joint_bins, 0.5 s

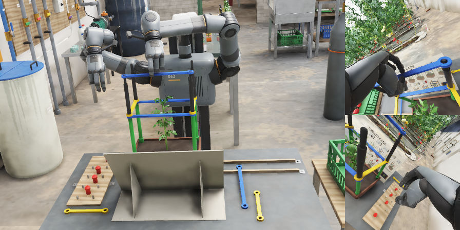R joints 91 121 -52 127 115 -77 27, 437 -330 396, -1 0 -100, 99 16 -1, 30, tips 17 24 124, 26 70 124, 6 70 125, -13 40 67. L joints 142 35 -96 83 100 -85 90, 564 -86 471, 14 -1 -99, -95 -28 -14, 1, tips 17 -33 107, 25 -56 109, 6 -45 63, -14 -43 56. Torso joints 456. Base. Camera 1913 137 910, -91 -11 -40, -9 99 -8

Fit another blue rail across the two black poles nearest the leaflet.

128 128 128 128 128 128 128 79 128 128 128 128 128 128 128 128 128 128 128 128 125 130 127 138 125 132 136 0 128 128 128 128 128 128 128 128 128 128 128 128 128 128 128 128
